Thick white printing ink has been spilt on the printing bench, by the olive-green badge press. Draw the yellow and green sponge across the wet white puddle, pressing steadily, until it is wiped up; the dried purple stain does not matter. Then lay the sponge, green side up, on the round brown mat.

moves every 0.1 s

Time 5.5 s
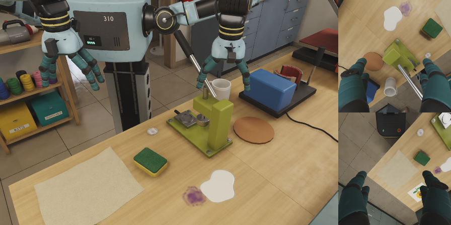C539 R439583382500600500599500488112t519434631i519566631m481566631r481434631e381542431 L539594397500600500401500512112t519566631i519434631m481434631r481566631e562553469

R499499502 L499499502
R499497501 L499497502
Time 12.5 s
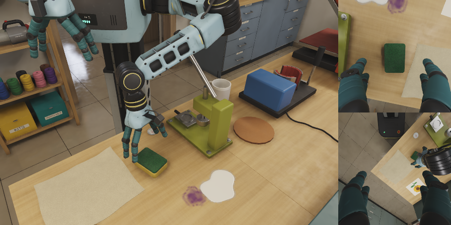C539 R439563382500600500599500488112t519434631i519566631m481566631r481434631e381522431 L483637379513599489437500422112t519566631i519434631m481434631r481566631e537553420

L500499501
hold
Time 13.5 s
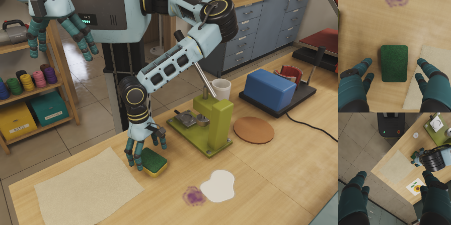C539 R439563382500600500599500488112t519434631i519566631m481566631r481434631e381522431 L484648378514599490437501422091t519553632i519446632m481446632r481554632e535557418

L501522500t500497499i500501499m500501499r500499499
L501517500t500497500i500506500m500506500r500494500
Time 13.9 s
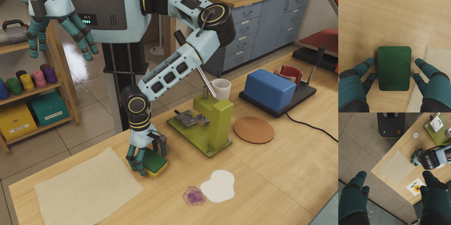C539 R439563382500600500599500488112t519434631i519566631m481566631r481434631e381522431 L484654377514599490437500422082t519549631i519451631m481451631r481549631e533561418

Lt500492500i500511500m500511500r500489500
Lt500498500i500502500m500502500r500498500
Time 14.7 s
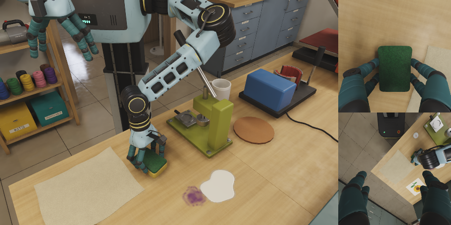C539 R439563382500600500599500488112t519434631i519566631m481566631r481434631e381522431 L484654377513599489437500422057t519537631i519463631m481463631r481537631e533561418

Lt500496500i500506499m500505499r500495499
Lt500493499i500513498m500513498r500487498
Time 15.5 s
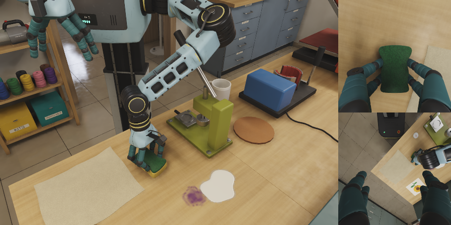C539 R439563382500600500599500488112t519434631i519566631m481566631r481434631e381522431 L484654377513599489437500422040t519529631i519473631m481472630r481529631e533561418

Lt500498500i500503500m500503500r500496500
Li500503500m500503500r500497500
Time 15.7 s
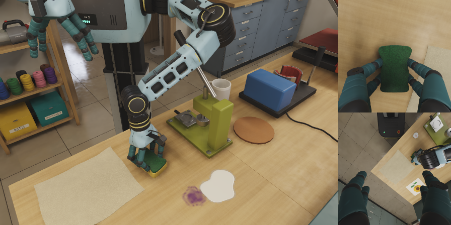C539 R439563382500600500599500488112t519434631i519566631m481566631r481434631e381522431 L484654377513599489437500422041t519529631i519472631m481471631r481530631e533561418

Lt500498500i500503500m500503500
L501494500t500498500r500497500
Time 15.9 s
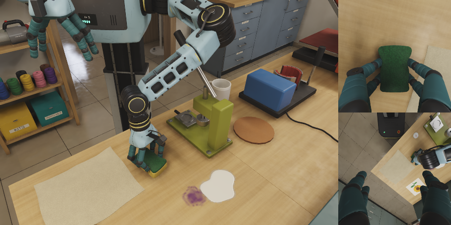C539 R439563382500600500599500488112t519434631i519566631m481566631r481434631e381522431 L484654377513599489437500422044t519530631i519470632m481469632r481531631e533561418

L503484498500502500500i500503499m500503499e503489501
L511477491500505500500e509487505
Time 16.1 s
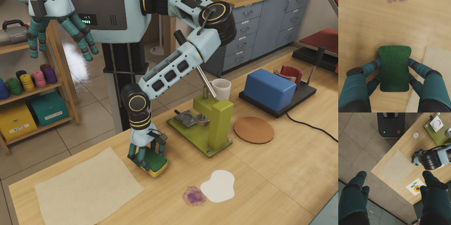C539 R439563382500600500599500488112t519434631i519566631m481566631r481434631e381522431 L485652377513599489437500423045t519531631i519469632m481469632r481532632e534560418

L521476481500510500500r500496499e513488508
L532482471500516500500e513493509
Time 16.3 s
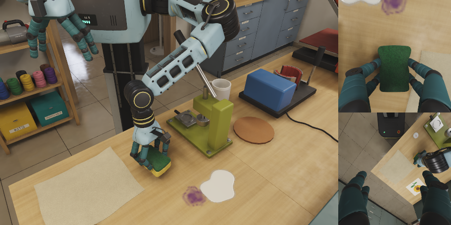C539 R439563382500600500599500488112t519434631i519566631m481566631r481434631e382522431 L487648374513599489433500426046t519531631i519468631m481468631r481532632e536557419

L541489463500520500500e512495508
L547495458499523500500t500498500
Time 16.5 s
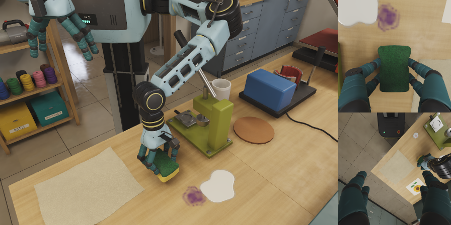C539 R439563382500600500599500488112t519434631i519566631m481566631r481434631e382522431 L494646368511599488425500433046t519531631i519468631m481468631r481532631e538556421

L549499457499523499500
L547503459499522499500
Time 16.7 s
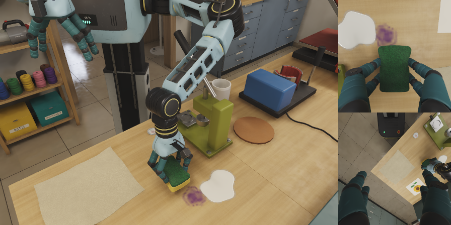C539 R439563382500600500599500488112t519434631i519566631m481566631r481434631e382522431 L504646359509599486415500447047t519531632i519468631m481468631r481532631e540557422

L542508463499520499500
L532514472499516500500
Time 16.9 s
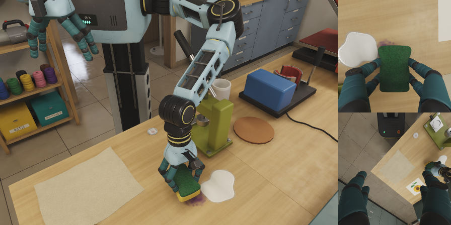C539 R439563382500600500599500488112t519434631i519566631m481566631r481434631e381522431 L511647352507599485410500457047t519531632i519468631m481468631r481533631e539558422

L521519482499511500500
L511520491
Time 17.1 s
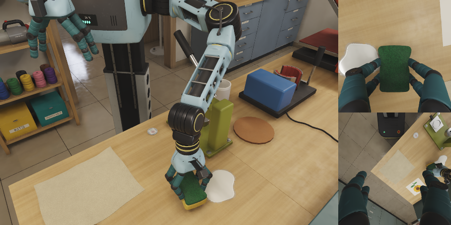C539 R439563382500600500599500488112t519434631i519566631m481566631r481434631e381522431 L515651349506599485407500462047t519531632i519468631m481468631r481533631e538561421

L504518497
L500512500499501499500
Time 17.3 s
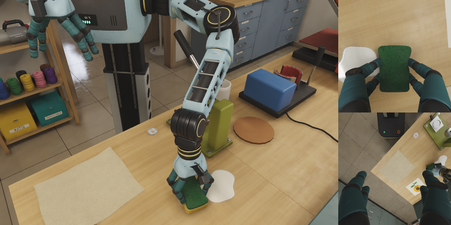C539 R439563382500600500599500488112t519434631i519566631m481566631r481434631e381522431 L515654349506599485407500463047t519531632i519468631m481468631r481533631e537563420

hold
L499503502
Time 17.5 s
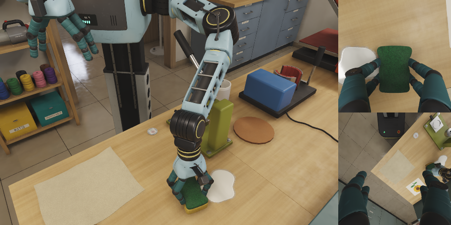C539 R439563382500600500599500488112t519434631i519566631m481566631r481434631e381522431 L515654349506598484407500464047t519531632i519468631m481468631r481532631e537563420

Li500505500
hold
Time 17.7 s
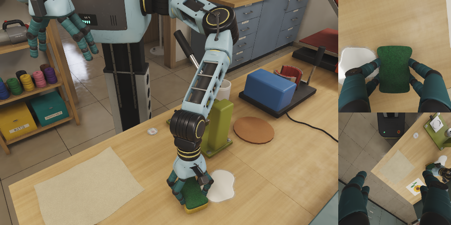C539 R439563382500600500599500488112t519434631i519566631m481566631r481434631e381522431 L515655349506598484407500464048t519532632i519468631m481468631r481532631e537563420

hold
hold
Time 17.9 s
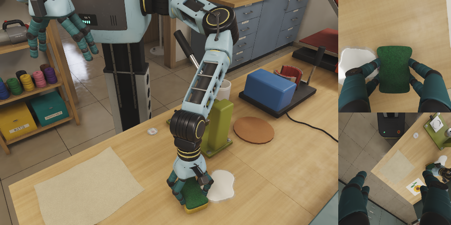C539 R439563382500600500599500488112t519434631i519566631m481566631r481434631e382522431 L515655349506598484407500464048t519532632i519468632m481468631r481532631e537563420

hold
hold
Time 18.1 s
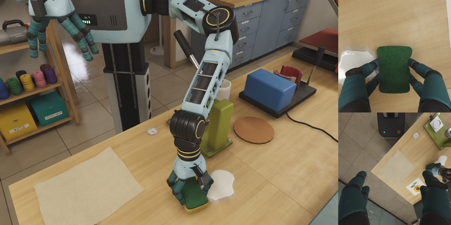C539 R439563382500600500599500488112t519434631i519566631m481566631r481434631e382522431 L515655349506598484407500464048t519532632i519468632m481468631r481532631e537563420

hold
hold
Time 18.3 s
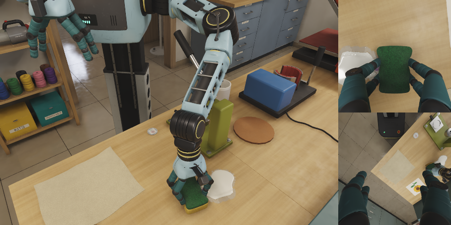C539 R439563382500600500599500488112t519434631i519566631m481566631r481434631e382522431 L515655349506598484407500464048t519532632i519468632m481468631r481532631e537563420

hold
hold
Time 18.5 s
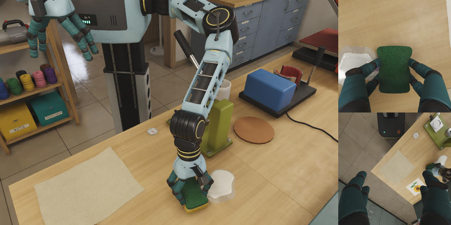C539 R439563382500600500599500488112t519434631i519566631m481566631r481434631e382522431 L515655349506598484407500464048t519532632i519468632m481468631r481532631e537563420

hold
hold
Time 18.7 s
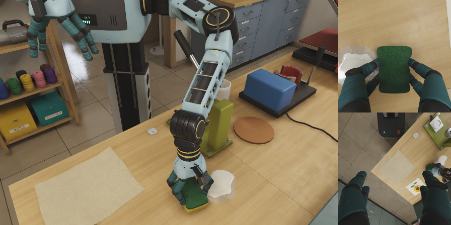C539 R439563382500600500599500488112t519434631i519566631m481566631r481434631e382522431 L515655349506598484407500464048t519532632i519468632m481468631r481532631e537563420

hold
hold
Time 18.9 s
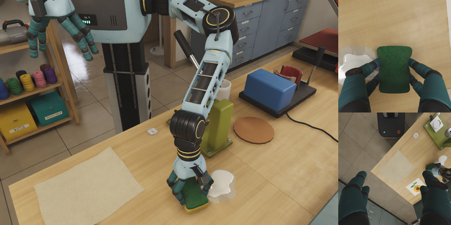C539 R439563382500600500599500488112t519434631i519566631m481566631r481434631e382522431 L515655349506598484407500464048t519532632i519468632m481468631r481532631e537563420

hold
hold
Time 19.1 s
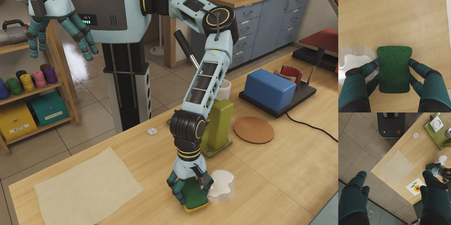C539 R439563382500600500599500488112t519434631i519566631m481566631r481434631e382522431 L515655349506598484407500464048t519532632i519468632m481468631r481532631e537563420

hold
hold
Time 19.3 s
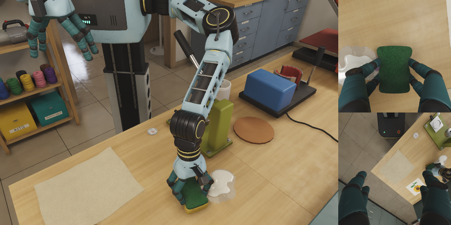C539 R439563382500600500599500488112t519434631i519566631m481566631r481434631e382522431 L515655349506598484407500464048t519532632i519468632m481468631r481532631e537563420

L502501503
L505502504
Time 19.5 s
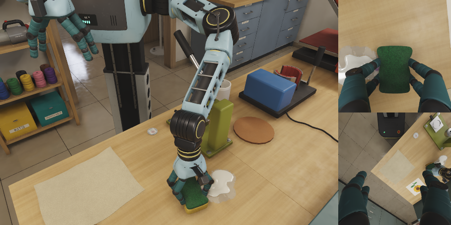C539 R439563382500600500599500488112t519434631i519566631m481566631r481434631e382522431 L515655349506598484407500464048t519532632i519468632m481468631r481533631e537563420

L507502504
L508502505
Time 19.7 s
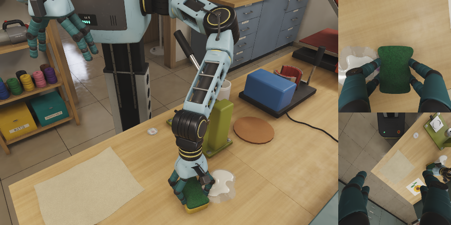C539 R439563382500600500599500488112t519434631i519566631m481566631r481434631e382522431 L517655349506598483407500464047t519532632i519468632m481468631r481533631e537563421

L509502506m500504500
L509501506
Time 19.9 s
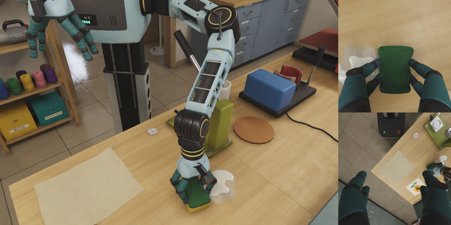C539 R439563382500600500599500488112t519434631i519566631m481566631r481434631e382522431 L518655349506598483407500464047t519532632i519469632m481468631r481533631e538563421

L509501506
L509501506
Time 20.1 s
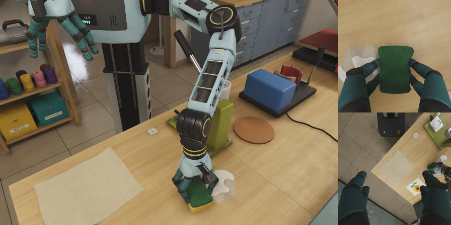C539 R439563382500600500599500488112t519434631i519566631m481566631r481434631e382522431 L519655350506598483407500464047t519532632i519469632m481468631r481533631e539563422

L509501506
L509501505
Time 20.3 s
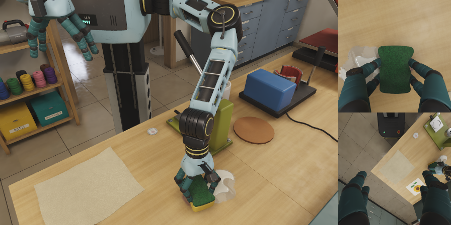C539 R439563382500600500599500488112t519434631i519566631m481566631r481434631e382522431 L520655351506598483407500464047t519532632i519469632m481468631r481533631e540563423

L509502505
L509502505
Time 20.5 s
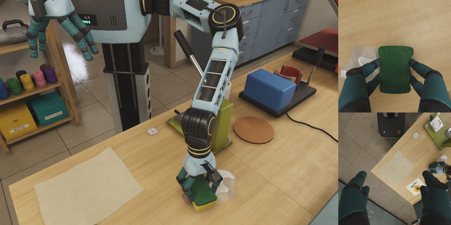C539 R439563382500600500599500488112t519434631i519566631m481566631r481434631e382522431 L522655351506598483407500464047t519532632i519469632m481468631r481533631e541563424

L509501506
L509501506
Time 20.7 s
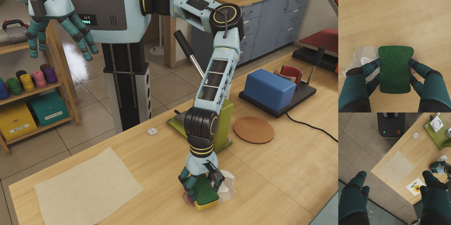C539 R439563382500600500599500488112t519434631i519566631m481566631r481434631e382522431 L524655352506598483407500464047t519532632i519469632m481469631r481533631e542563424

L509501506
L509501506
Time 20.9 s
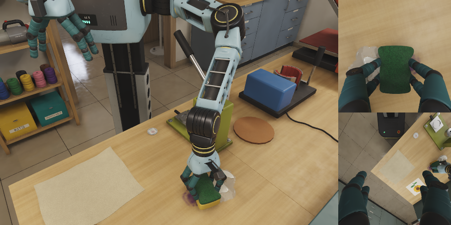C539 R439563382500600500599500488112t519434631i519566631m481566631r481434631e382522431 L525655352506598483407500464047t519532632i519469632m481469631r481533631e543563425

L509501506
L509501506
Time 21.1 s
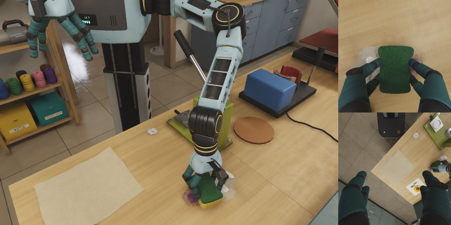C539 R439563382500600500599500488112t519434631i519566631m481566631r481434631e382522431 L527655353506598483407500464047t519532632i519469632m481469631r481533631e544563426

L509501505
L509501505
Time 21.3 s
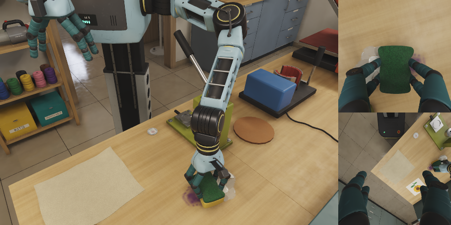C539 R439563382500600500599500488112t519434631i519566631m481566631r481434631e382522431 L528655353506598483407500464047t519532632i519469632m481469631r481533631e544563426

L509502505
L509502506
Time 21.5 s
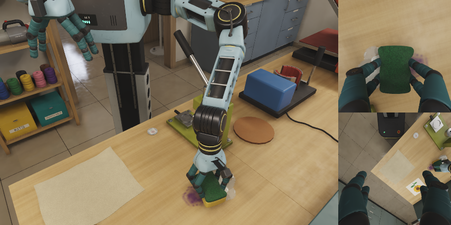C539 R439563382500600500599500488112t519434631i519566631m481566631r481434631e382522431 L529655354506598483407500464047t519532632i519469632m481469631r481533631e545563427

L509501506
L509501506
